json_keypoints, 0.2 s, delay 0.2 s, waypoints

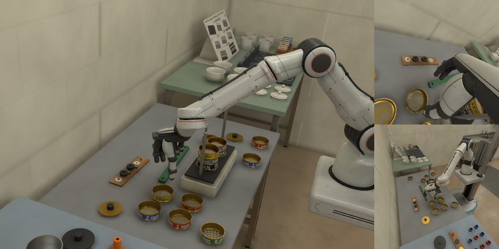R 695 214 861, -1 -1 -100, 71 -71 0, 96, tips 22 8 177, 34 125 178, 9 125 178, -14 57 94, -30 55 84. Base. Camera 223 1408 1688, 29 -84 -45, -93 -37 9
{"arm": {"points": [696.7, 215.3, 981.4, 654.7, 254.8, 861.3, 736.3, 172.9, 861.4], "thumb": [21.8, 7.9, 176.6], "index": [33.6, 124.7, 178.2], "middle": [8.5, 125.1, 178.4], "ring": [-14.3, 57.2, 93.6], "little": [-30.1, 55.5, 84.0]}, "base": [0.0, 0.0, 0.000]}

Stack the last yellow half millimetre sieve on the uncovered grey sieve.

{"arm": {"points": [688.6, 230.0, 945.7, 646.8, 270.7, 825.8, 729.3, 188.4, 825.7], "thumb": [21.8, 7.4, 176.6], "index": [33.6, 124.8, 178.2], "middle": [8.5, 125.2, 178.4], "ring": [-14.4, 57.1, 93.1], "little": [-29.6, 55.3, 84.2]}, "base": [-0.2, -0.3, 0.000]}
